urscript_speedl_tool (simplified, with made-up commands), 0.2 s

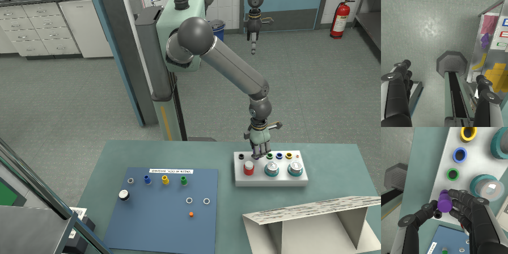R 172 846 669, 1 100 1, 32 1 -95, 25, tips 0 -21 145, 23 16 146, 0 21 147, -23 16 146. L 256 710 1288, 0 100 0, -14 0 -99, 126, tips 0 76 145, 23 -74 147, 0 -74 147, -23 -74 147. Base. Camera 945, -9 71 70, 99 12 0

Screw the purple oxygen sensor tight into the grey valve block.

right: speedl(in_tool([0.003, -0.002, 0.023, 0.00, 0.00, 0.00]), a=5)
right: rq_move(235)
right: set_thumb([0.000, 0.000, 0.000])
right: set_index([0.000, 0.000, 0.000])
right: set_middle([0.000, 0.000, 0.000])
right: set_ring([0.000, 0.000, 0.000])
left: speedl(in_tool([0.000, 0.000, 0.000, 0.00, 0.00, 0.00]), a=5)
left: rq_move(0)
left: set_thumb([0.000, 0.000, 0.000])
left: set_index([0.000, 0.000, 0.000])
left: set_middle([0.000, 0.000, 0.000])
left: set_ring([0.000, 0.000, 0.000])
set_base([0.000, 0.000, 0.00])
